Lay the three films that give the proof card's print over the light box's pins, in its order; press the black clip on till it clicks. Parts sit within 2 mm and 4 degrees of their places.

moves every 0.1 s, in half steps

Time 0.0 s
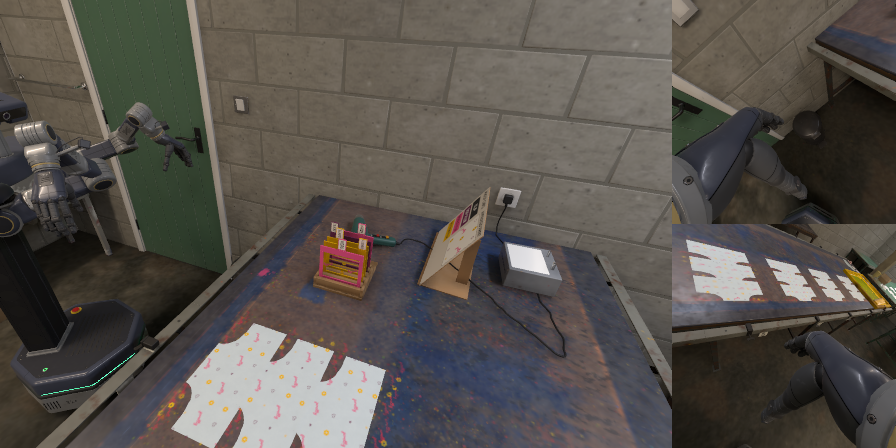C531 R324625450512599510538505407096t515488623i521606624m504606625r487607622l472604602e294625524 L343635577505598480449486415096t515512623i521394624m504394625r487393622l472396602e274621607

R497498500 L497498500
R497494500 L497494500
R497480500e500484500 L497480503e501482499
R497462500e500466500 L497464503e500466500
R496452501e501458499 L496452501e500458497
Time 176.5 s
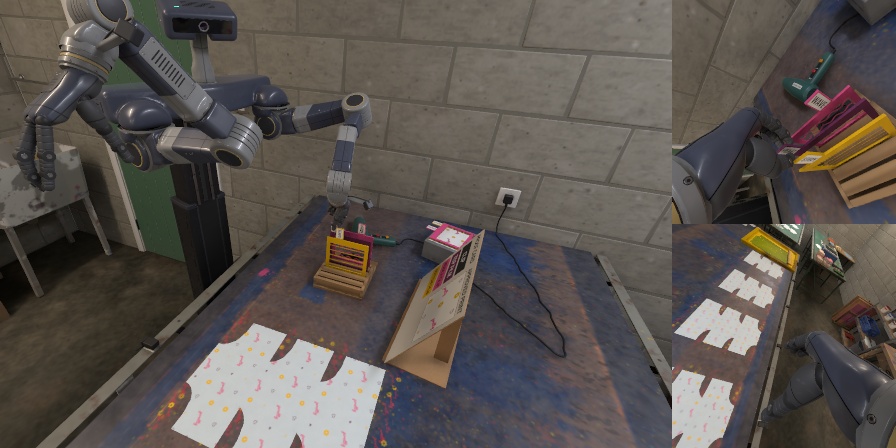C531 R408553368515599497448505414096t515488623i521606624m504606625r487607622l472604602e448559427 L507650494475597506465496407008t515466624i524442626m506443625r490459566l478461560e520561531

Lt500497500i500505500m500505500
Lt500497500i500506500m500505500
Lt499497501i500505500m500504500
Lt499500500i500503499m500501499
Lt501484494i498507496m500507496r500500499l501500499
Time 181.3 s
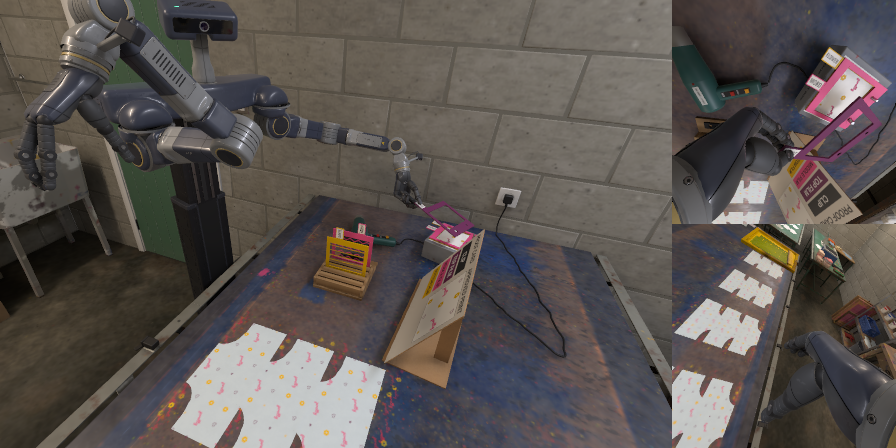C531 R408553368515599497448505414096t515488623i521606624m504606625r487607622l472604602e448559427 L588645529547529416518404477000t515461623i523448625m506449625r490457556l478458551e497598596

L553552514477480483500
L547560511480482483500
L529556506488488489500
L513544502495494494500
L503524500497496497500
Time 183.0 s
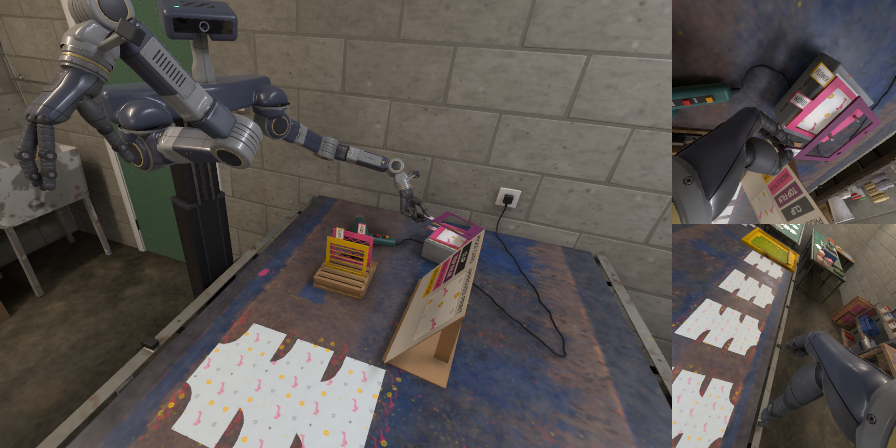C531 R408553368514599496448505414096t515488623i521606624m504606625r487607622l472604602e448559427 L598658532559513420511401492000t515461623i523448625m506449625r490457556l478458551e496612590

L499520499513500494500
L499522499513500494500t505462477i495520489m499517489
L499518499512500495500
L497510500
L497500500i494519490
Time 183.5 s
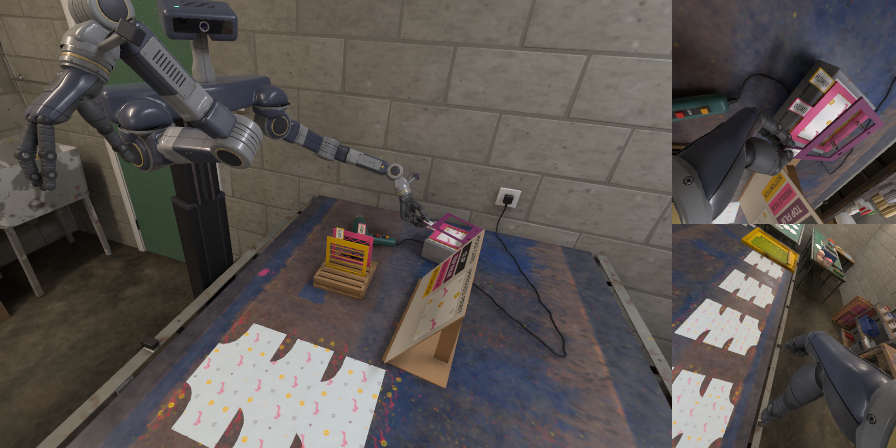C531 R408553368514599496448505414096t515488623i521606624m504606625r487607622l472604602e448559427 L598664531559519422507402482000t515461623i525448625m505449625r490457556l478458551e496612589

hold
hold
hold
hold
L499500501
hold
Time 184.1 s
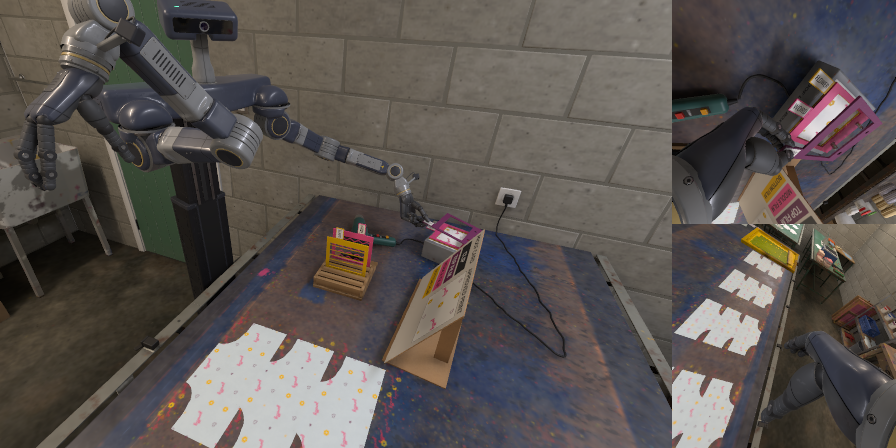C531 R408553368515599496448505414096t515488623i521606624m504606625r487607622l472604602e448559427 L599664532559519422507402482000t515461623i524448625m505449625r490457556l478458551e496613589

hold
hold
L494506500501498501500
L494514500
L496520498
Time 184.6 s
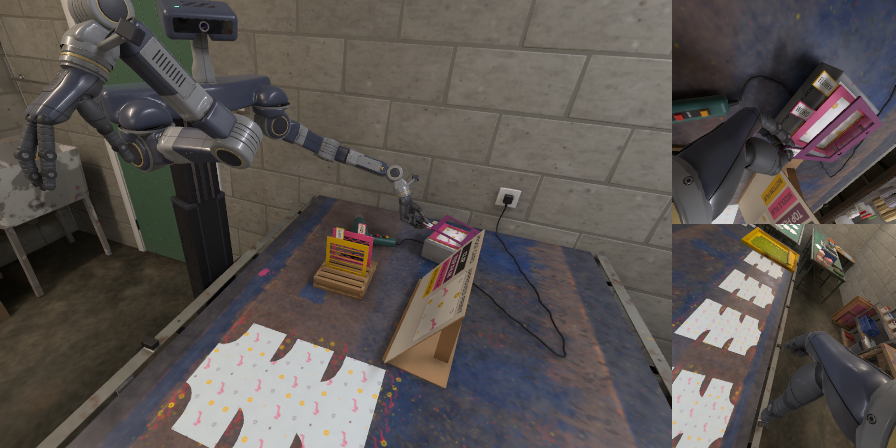C531 R408553368515599496448505414096t515488623i521606624m504606625r487607622l472604602e448559427 L598667532560520422508402481000t515461623i524448625m505449625r490457556l478458551e496613588

L497522500499500499500
L497524500496500496500
L496524501493500493500
L496514501
hold
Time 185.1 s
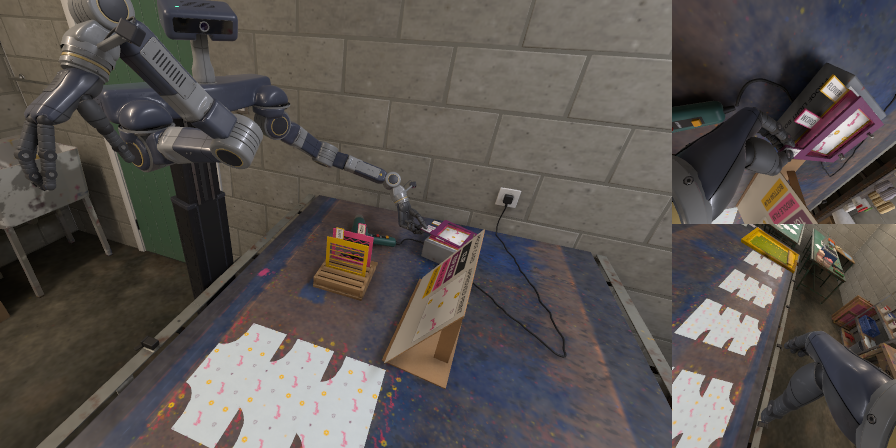C531 R408553368515599496448505414096t515488623i521606624m504606625r487607622l472604602e448559427 L598672532560515422505401485000t515461623i524448625m505449625r490457556l478458551e495618586

hold
L497498500
Li494521490m499517490
L497506500t501479491i497511495m500509495
L497520500t500501500i500501500m500501500
L497522500t500502500i500499500m500499500
L497512500t500502500i500497500m499498500
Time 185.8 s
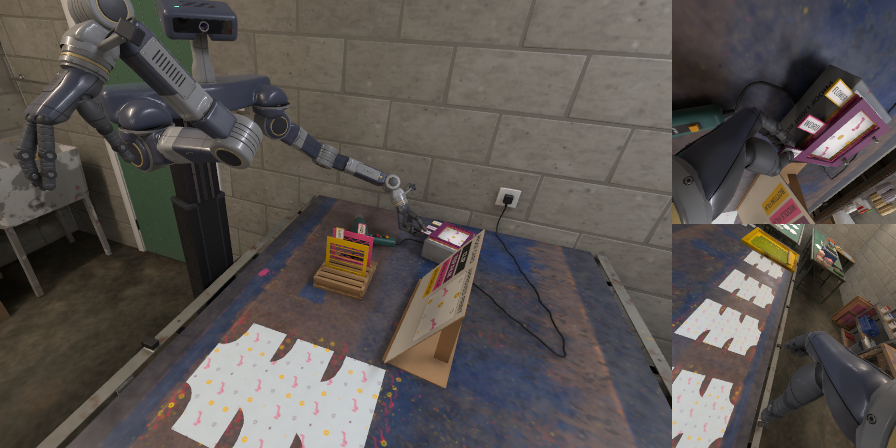C531 R408553368515599496448505414096t515488623i521606624m504606625r487607622l472604602e448559427 L598676532560515422505401485001t515463624i524447626m506448625r490457556l478458551e495620584

Lt500502499i500496499m500496499
Lt500507500i500489500m499490500r500501502l500501501
Lt500508501i500491500m500489500r500503503l500500503
Lt500505501m500492500r500502506l500501503
Lm501497500r500501504l501502506
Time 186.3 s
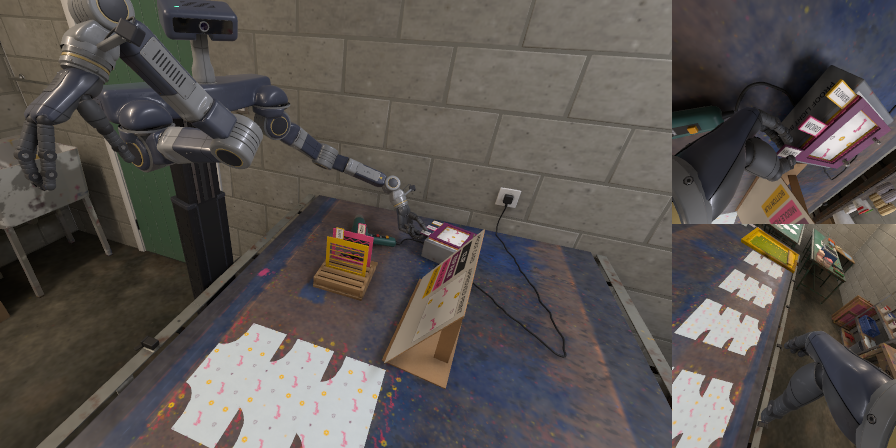C531 R408553368514599496448505414096t515488623i521606624m504606625r487607622l472604602e448559427 L598677532560515422505401485019t515471624i524437625m505436625r490460559l478459553e495620584

L487496509r500500503
L467492524501498501500i499500500r500500502l500500503
L459476529504492504500r500500502l500500502
L462452523511482509500r500500502
L468438512515478516500r500500502
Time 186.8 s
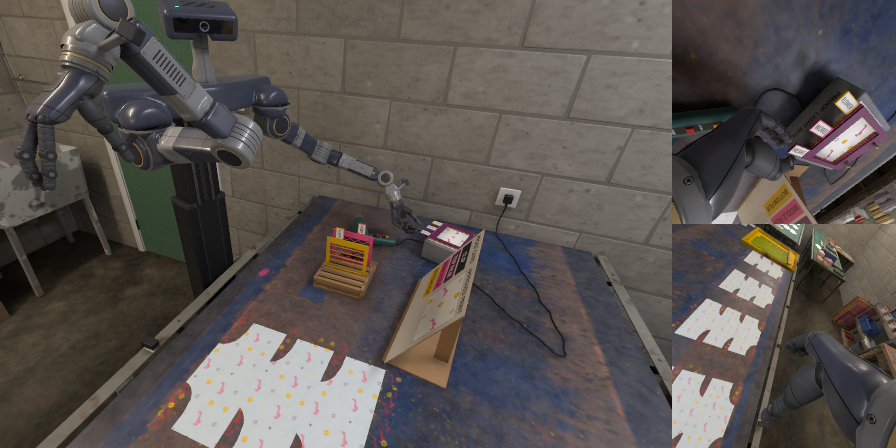C531 R408553369514599496448504414096t515488623i521606624m504606625r487607622l472604602e448559427 L591671537565521427510402481019t515471624i523436625m506436625r490460564l478460558e489616593

L472438501517476522500r500500502l501500501
L475444496518478524500r500500502
L475446496518480524500
L473448494520480525500
L474450491520482528500e542444481
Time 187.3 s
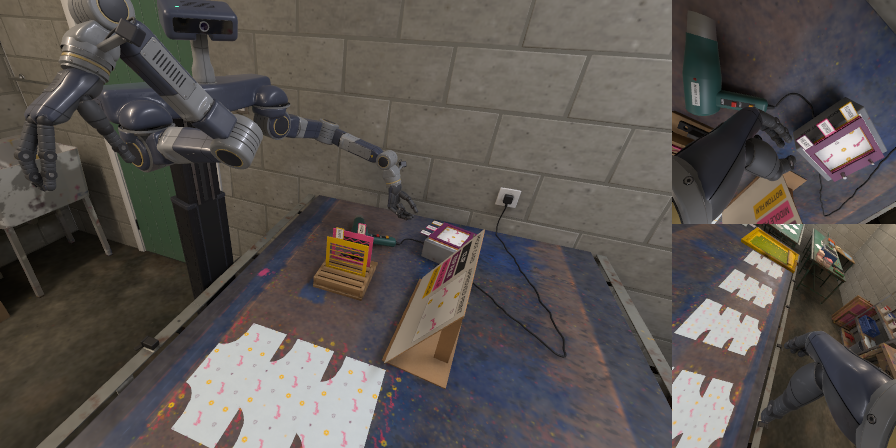C531 R408553368514599497448505414096t515488623i521606624m504606625r487607622l472604602e448559427 L584657538571547448536412469019t515471624i523436625m506436625r490460566l479460559e496596598

L474452491518484529500i500499500m500499500
L474454491518484529500
L475456490517486531500
L474460489517486531500
L474462489514486531500
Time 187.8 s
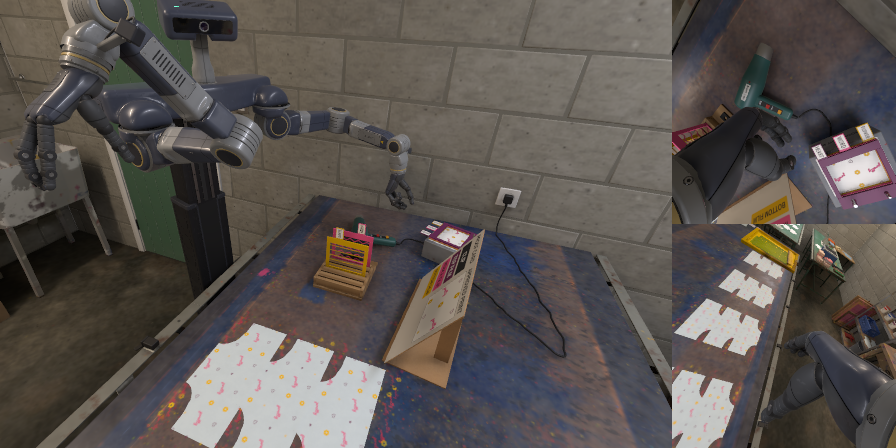C531 R408553368514599496448504414096t515488623i521606624m504606625r487607622l472604602e448559427 L577647537560574468564432464020t515471624i523435625m506435625r490460566l479460559e507582590

L474460489514486531500
L474462491514486533500
L474466491512486532500
L472468490511484530500
L472472490509484532500
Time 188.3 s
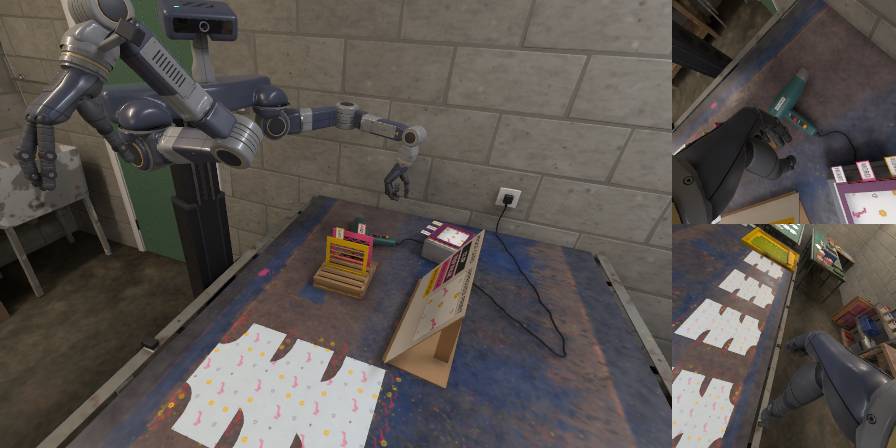C531 R408553368514599496448505414096t515488623i521606624m504606625r487607622l472604602e448559427 L569638535538591485586460468020t515471624i523435625m506435625r490460566l479460559e515575578

L471476488509482532500t500501500e521478449
L471482488508480530500e517474453
L471488488504478529500e514480458
L470494487503474527500e509486465
L468502485500472524500e507498475
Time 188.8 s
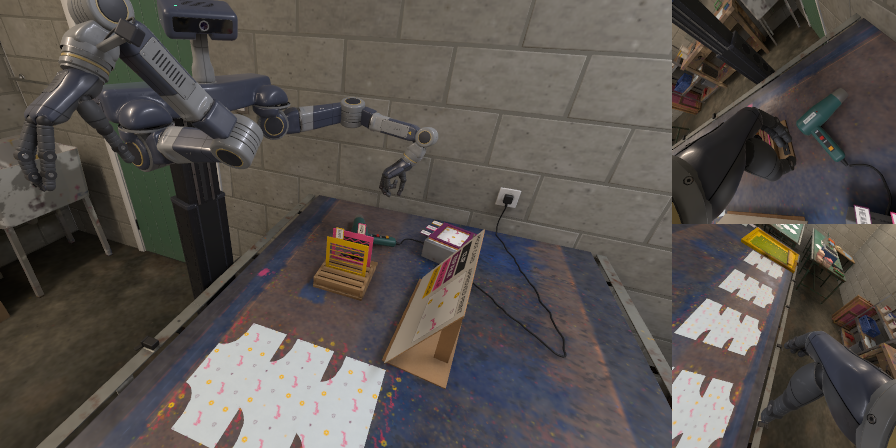C531 R408553368515599496448505414096t515488623i521606624m504606625r487607622l472604602e448559428 L561634531512599495598488486021t515471624i523435625m506435625r490460566l479460559e519570567

L468512485497470521500e505512488
L467520484496468517500e500526506
L467528484494466514500
L467536484494466511500
L467540481494464505500
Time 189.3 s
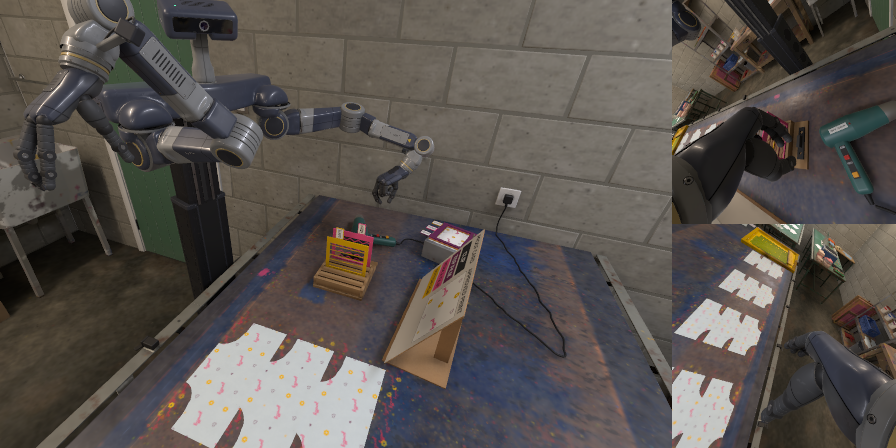C531 R408553368515599496448505414096t515488623i521606624m504606625r487607622l472604602e448559427 L552641527498600492598504517021t515472624i523435625m506435625r490460566l479460559e518576571

L467542481494464502500i500499500m500499500
L468546483494464502500
L470548481493462501500
L470548481493462498500
L470550481495464497500
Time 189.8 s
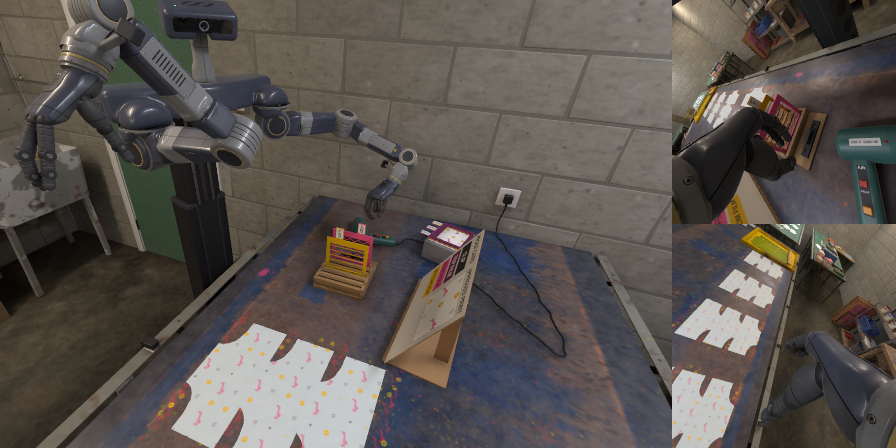C531 R408553368515599497448505414096t515488623i521606624m504606625r487607622l472604602e448559427 L545654521500599486586507551022t515471624i523434625m506434625r490460566l479460559e512585583

L469550480495464497500
L469548480493464498500
L469546480494464500500
L467546481493464501500
L466542482490464501500
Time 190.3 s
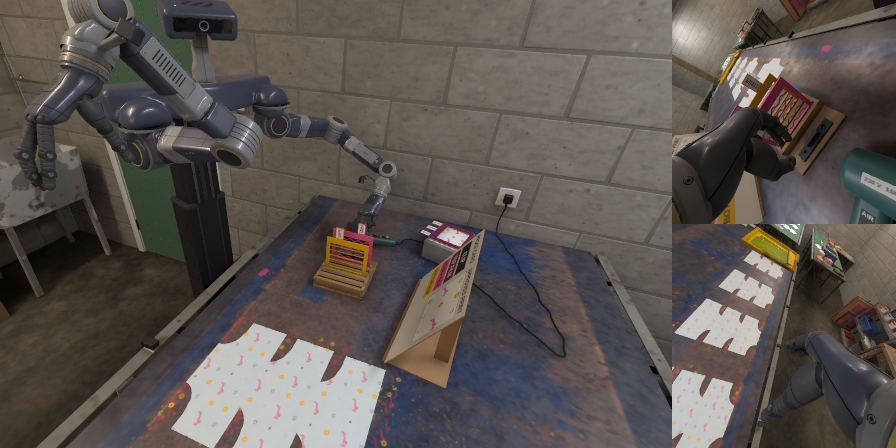C531 R408553368515599497448505414096t515488623i521606624m504606625r487607622l472604602e448559427 L537668515506598482563510577022t515471624i523434625m506434625r490460566l479460559e502595593

L464540481487466501500
L464538481486468502500
L468536483486474502500
L475534487490482501500
L485526492494492500500
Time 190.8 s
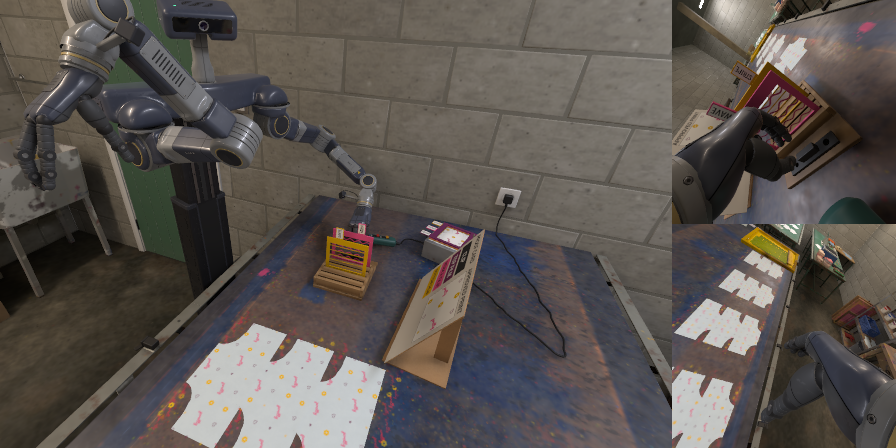C531 R408553368515599496448505414096t515488623i521606624m504606625r487607622l472604602e448559428 L529678510511596474541520589022t515471624i523434625m506434625r490460566l479460559e490606598

L495512497497498500500
hold
hold
hold
L493512504501500499500
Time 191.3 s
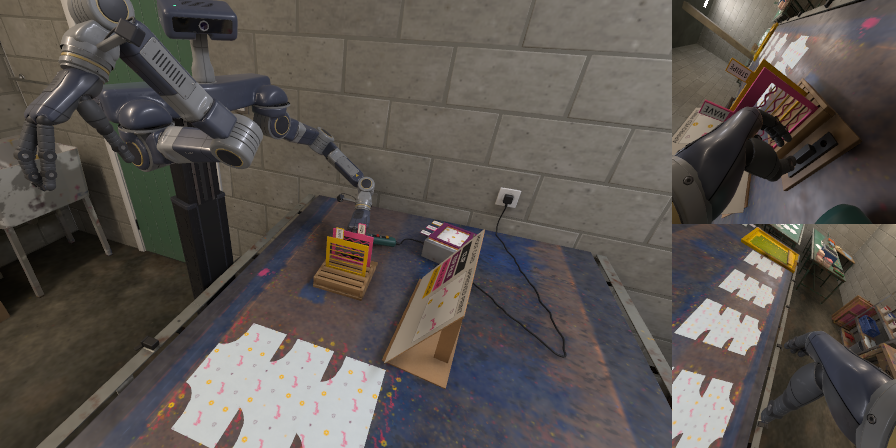C531 R408553368514599497448505414096t515488623i521606624m504606625r487607622l472604602e448559428 L528681509511596473539521590022t515471624i523434625m506434625r490460566l479460559e489608598

L490528504503500497500
L491530502
L496528501
L499524501
L497520500
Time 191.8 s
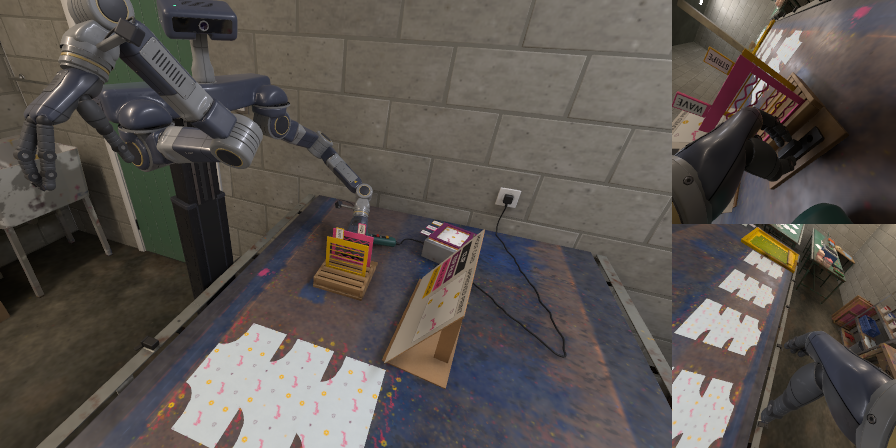C531 R408553368515599497448505414096t515488623i521606624m504606625r487607622l472604602e448559428 L527689510512596474539520590022t515471624i523434625m506434625r490460566l479460559e488611597

L497512500
hold
hold
Lt500496500i500504500m500504500
Li500505500
Lt500496500i500505500m500504500
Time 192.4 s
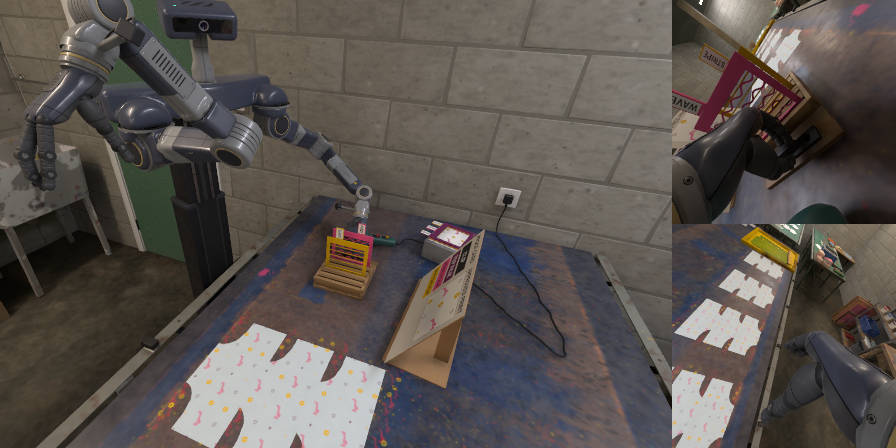C531 R408553368515599496448505414096t515488623i521606624m504606625r487607622l472604602e448559428 L527691510512596474539520590019t515470624i523436625m506436625r490460566l479460559e488612596

Lt500496500i500505500m500505500
Li500505500
Lt500496500i500501500m500505500
Lt500498499i500502499m500501499
Lt500493497i499504498m500502498r500500498l500500498
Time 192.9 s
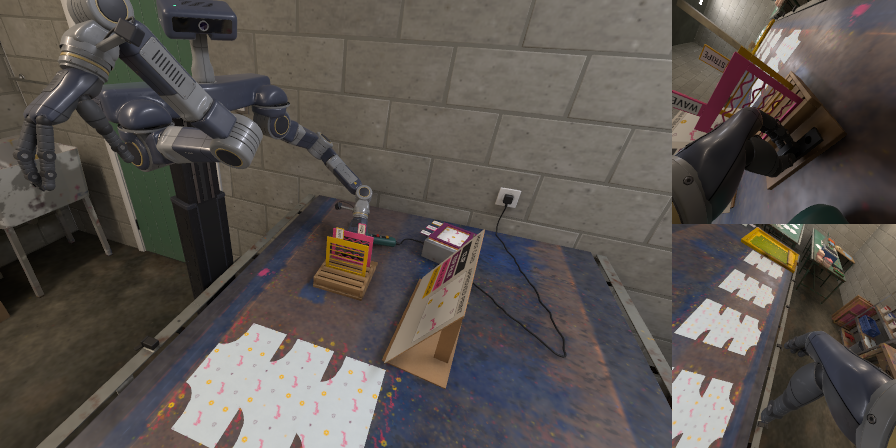C531 R408553368515599497448505414096t515488623i521606624m504606625r487607622l472604602e448559428 L527690510512596474539520590012t515467624i524440626m506440625r490460566l479460559e488612596

Lt501489496i499506498m500504497r500500497
Ll500500497
Lr500500497
Lr500500497l501500498
Ll501499498
Lr500500497l501499498
hold
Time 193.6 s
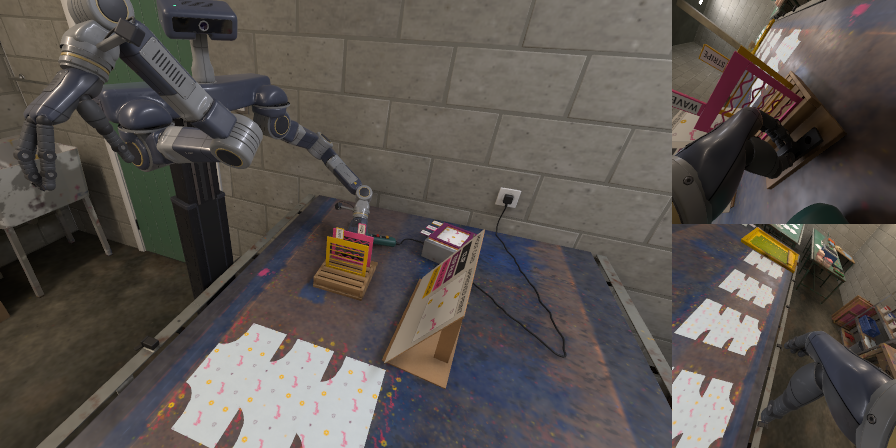C531 R408553368515599496448505414096t515488623i521606624m504606625r487607622l472604602e448559428 L527691510512596474539520590010t515466624i524441625m507440625r490460560l479460555e488612596

L499494501r500499497l500500498
L503474503500498500500
L512450505500494500500r500499498l500500498
L538438512500484500500
L560438519501472499500
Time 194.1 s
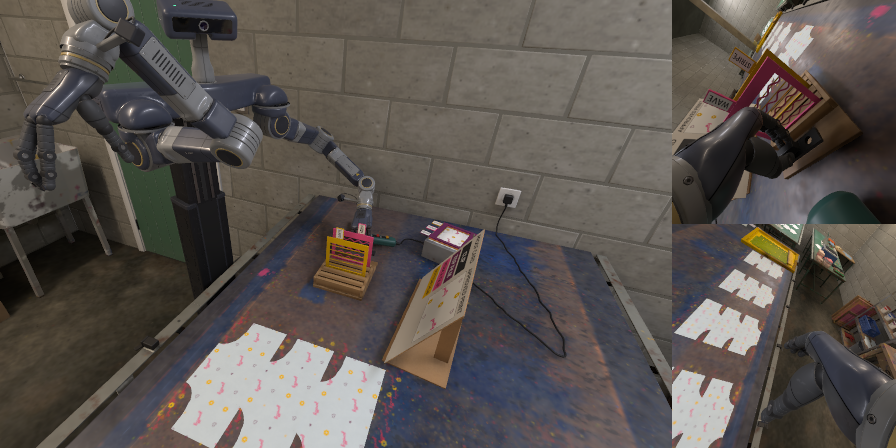C531 R408553368515599496448505414096t515488623i521606624m504606625r487607622l472604602e448559428 L534680512514596475531519593010t515466624i524441625m507440625r491459557l479459552e489607599

L572448521503468497500r499499499l500499499
L578458519503466497500
L581466519503464497500
L582470520504464496500r500499499
L579474523504466496500
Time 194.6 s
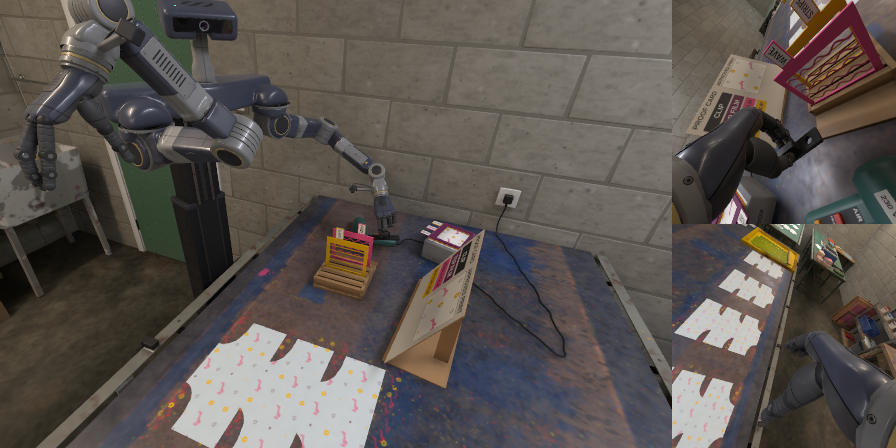C531 R408553368515599496448505414096t515488623i521606624m504606625r487607622l472604602e448559428 L557670518523596485499515599010t515466624i524441625m507440625r490458556l478458551e493597600

L578474524503466497500
L578474524503464497500
L578476527503464497500
L575480530501466499500e521484484
L573480531499466499500e518490484
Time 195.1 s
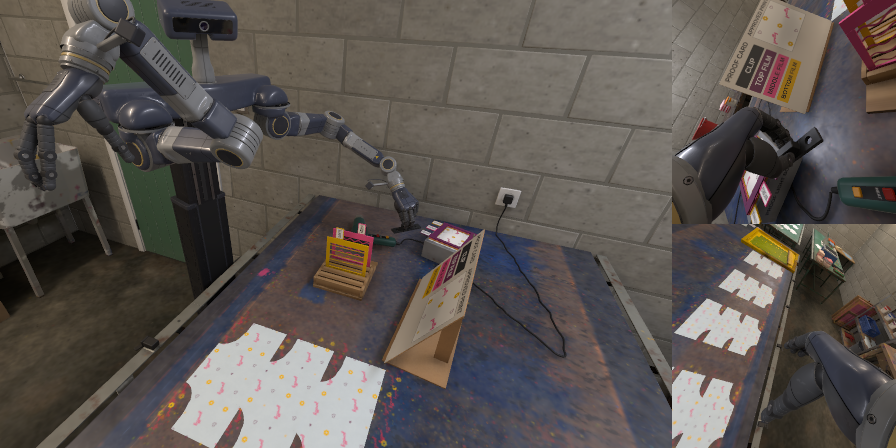C531 R408553368515599496448505414096t515488623i521606624m504606625r487607622l472604602e448559428 L579664527527596496466514593010t515466624i524441625m507440625r490458556l478458551e500590596

L573480534496464498500e519484483
L570482534496464498500
L567486534496466498500
L569486535496466498500
L569484535496464498500
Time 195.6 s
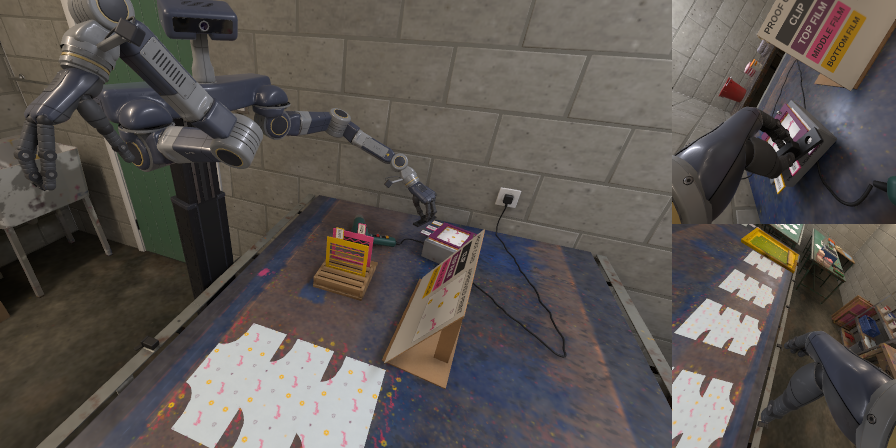C531 R408553368515599496448505414096t515488623i521606624m504606625r487607622l472604602e448559427 L600660537528596501437518575010t515466624i524441625m507440625r490458556l478458551e506586591

L569484532497464497500
L568486531497466497500
L563486529499470499500
L550488523499476499500
L533490513500482497500
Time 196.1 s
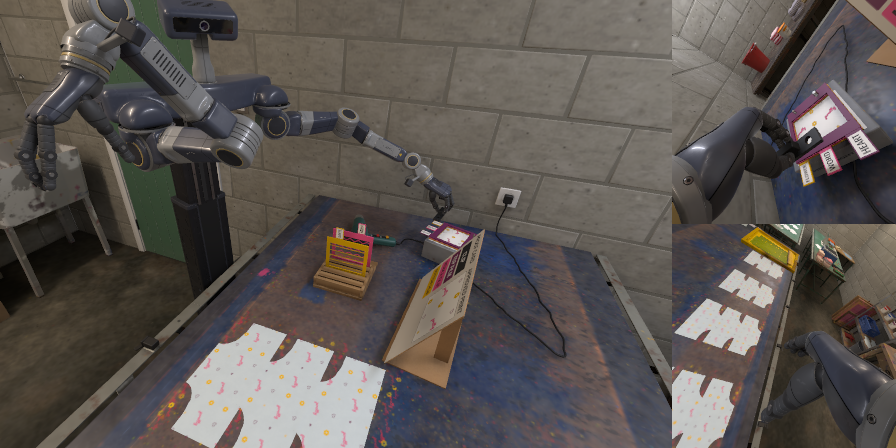C531 R408553368514599496448505414096t515488623i521606624m504606625r487607622l472604602e448559427 L617657545528596506419520554010t515466624i524441625m507440625r490458556l478458551e513583580

L515494508
hold
hold
hold
hold
hold
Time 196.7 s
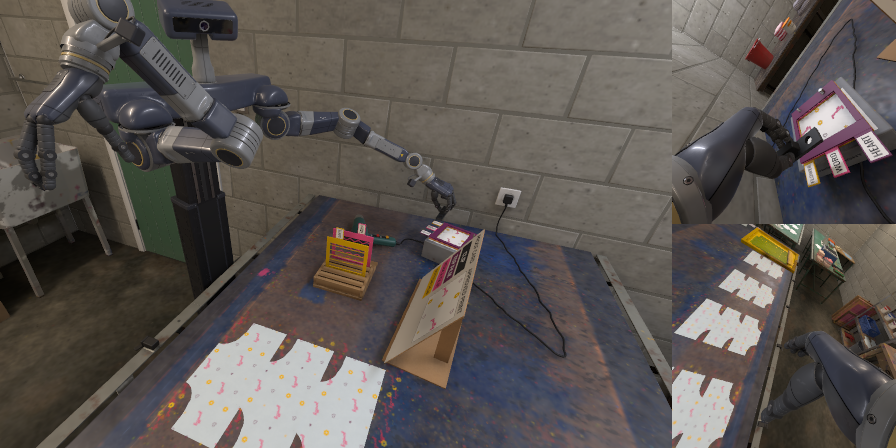C531 R408553368515599496448505414096t515488623i521606624m504606625r487607622l472604602e448559427 L618657546528596507418520553010t515466624i524441625m507440625r490458556l478458551e514583578

B502504495
Lt502490497m499504499r500499500 B509514481
B517526464
B522533454
B521532456
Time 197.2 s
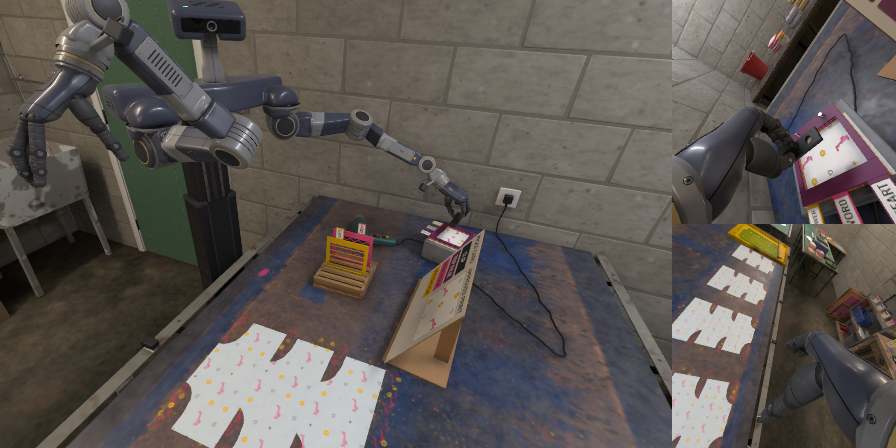C531 R404553371515599495440505420096t515488623i521606624m504606625r487607622l472604602e450559427 L631656528529595504423521561010t516466624i524441625m506441625r490457556l478458551e531583570

B516523468
B507510485
hold
hold
hold
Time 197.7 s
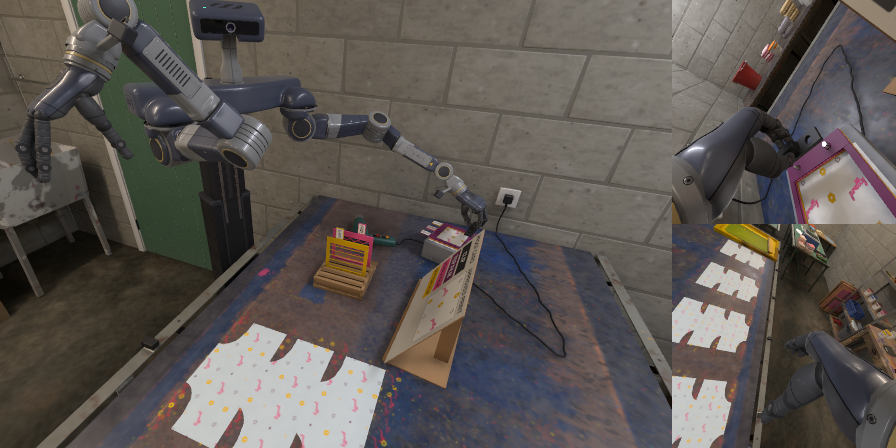C531 R402553374514599494436505424096t515488623i521606624m504606625r487607622l472604602e452558426 L638656517529596503427521565010t516466624i524441625m506441625r490457556l478458551e541582566

hold
hold
hold
hold
hold
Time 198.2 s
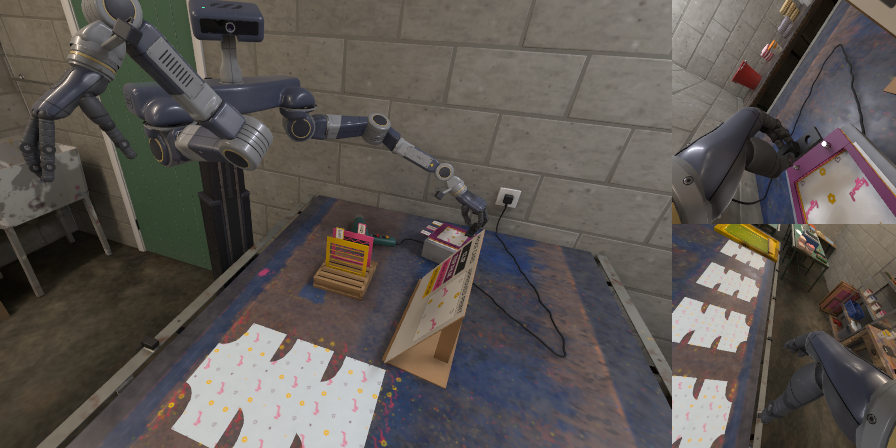C531 R405553374513599494436504423096t515488623i521606624m504606625r487607622l472604602e452559426 L640658517529596503427520565010t516466624i524441625m506441625r490457556l478458551e541583565

hold
R494500500 L495512497501498499500
L499530493504498499500
L499534490504498499500
L500526494504498499500
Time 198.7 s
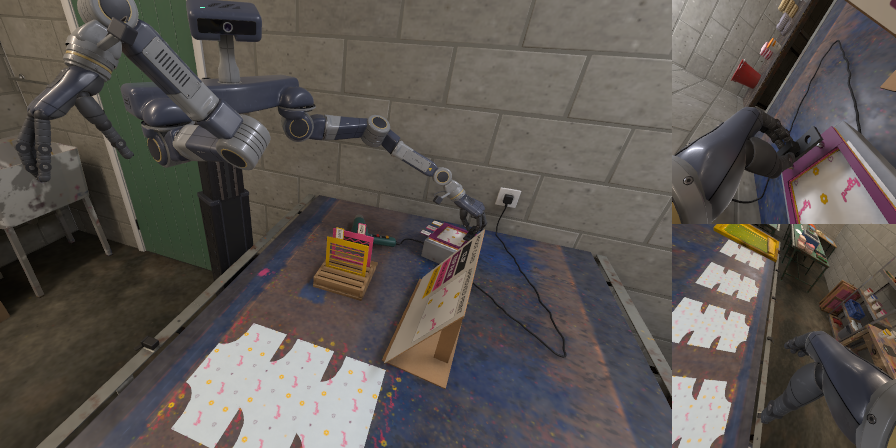C531 R404553374514599494436505424096t515488623i521606624m504606625r487607622l472604602e452559426 L639662515530595505426519565010t516466624i524441625m506441625r490457556l478458551e542585562

L496512496
hold
hold
hold
L501506501499500501500
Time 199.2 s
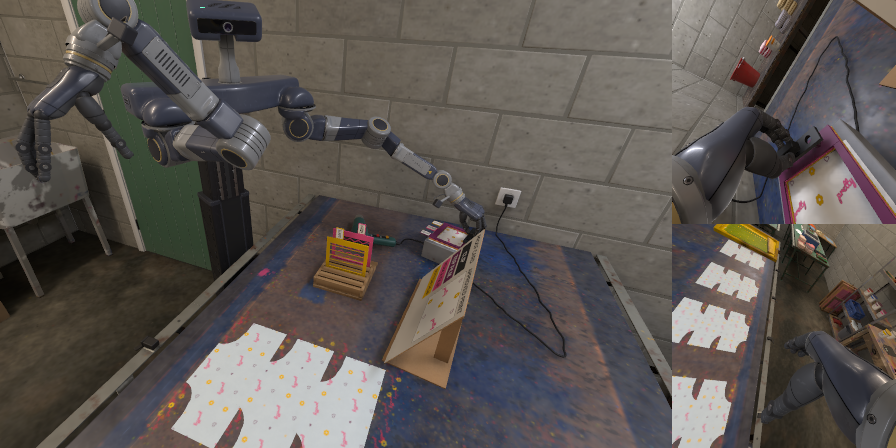C531 R404553374514599494436505424096t515488623i521606624m504606625r487607622l472604602e452559426 L639664515530595506426519565010t516466624i524441625m506441625r490457556l478458551e542586561

L504514502498502504500
L500520500
L497520500
L494516502
hold
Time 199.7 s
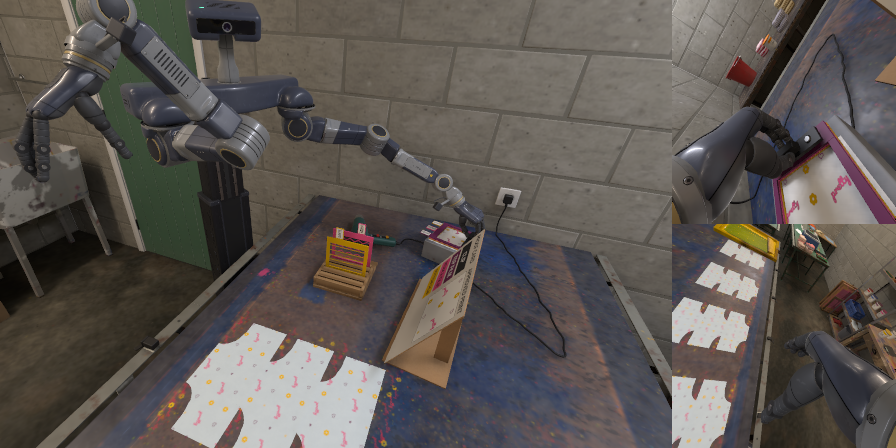C531 R403553374514599494436505424096t515488623i521606624m504606625r487607622l472604602e452559426 L639669515528596505426518565010t516466624i524441625m506441625r490457556l478458551e541593558

hold
hold
L496504501
L497514500t500490497i499506498
L497520500
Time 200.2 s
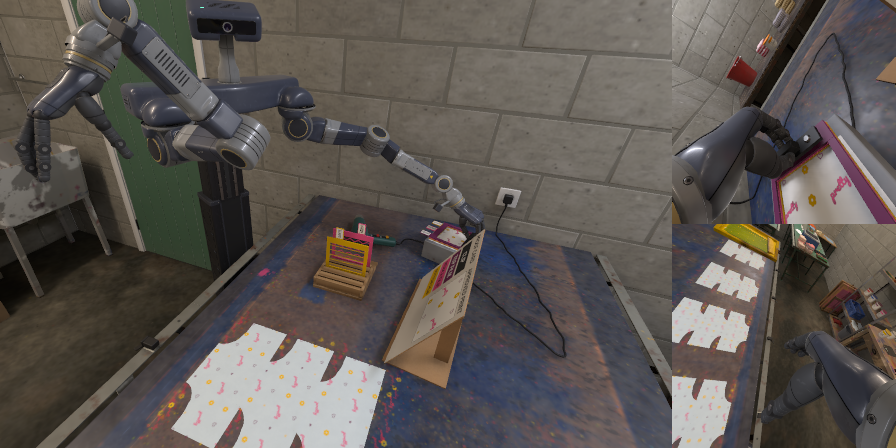C531 R403553374514599494436505424096t515488623i521606624m504606625r487607622l472604602e452559426 L640669515528596505426518565010t516466624i524441625m506441625r490457556l478458551e541594557

L496526501
L497532500
L497534500
L499532501
L499530501
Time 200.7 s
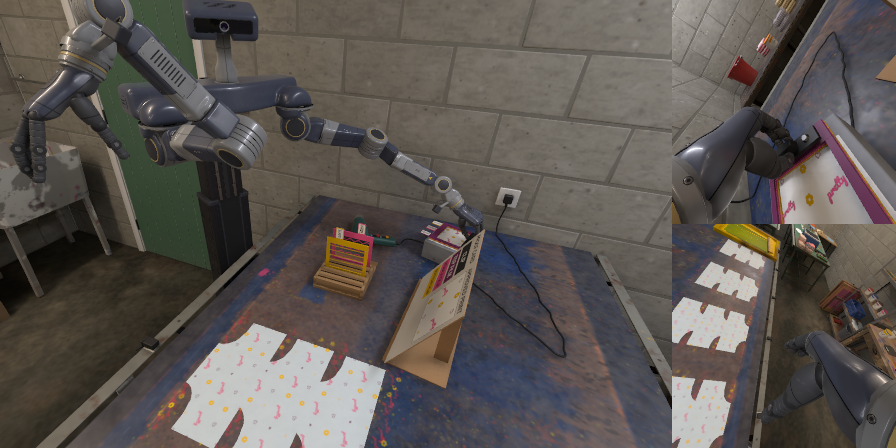C531 R402553374514599494436505424096t515488623i521606624m504606625r487607622l472604602e452559426 L639670515529596506426519564010t515466623i524441625m506440625r490457556l478458551e541596555

L499518501
L499504501
L499496501
L499488501
L496484501
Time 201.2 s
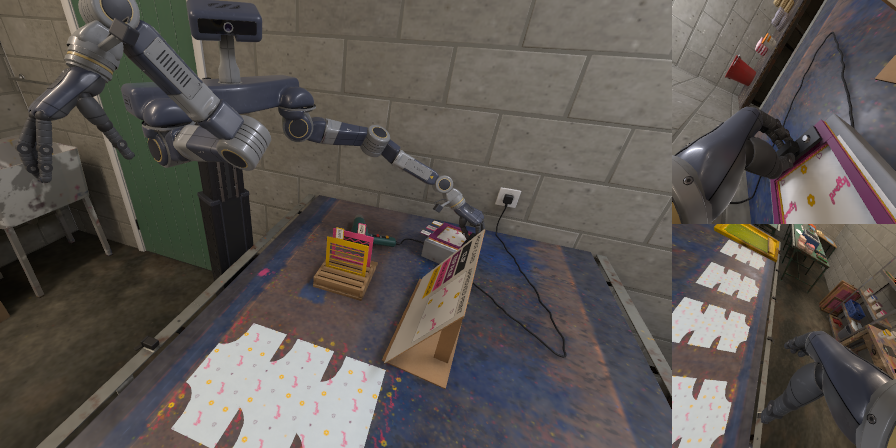C531 R404553374514599494436504424096t515488623i521606624m504606625r487607622l472604602e452559426 L640670515527596506426517565010t515466624i524441625m506441625r490457556l478458551e542593558

L496482501
hold
hold
hold
Lt499488496m500504498
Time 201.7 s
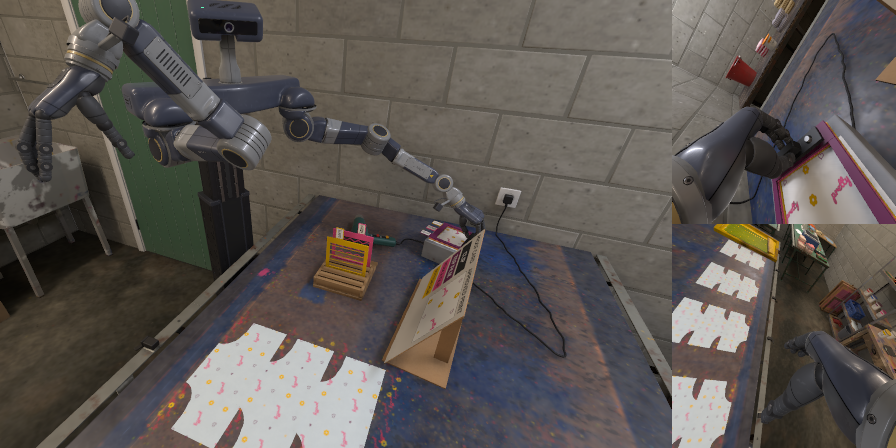C531 R404553374514599494436504424096t515488623i521606624m504606625r487607622l472604602e452559426 L640669515528596505426518565010t516466624i524441625m506441625r490457556l478458551e542592559

hold
L494492500
L493494501t499491498i499504499m500503499
Lt500497500i500501500m500501500
Lt500501500i500499500m500499500
Lt500503500i500498500m500498500
Lt500504499i500497499m500497499
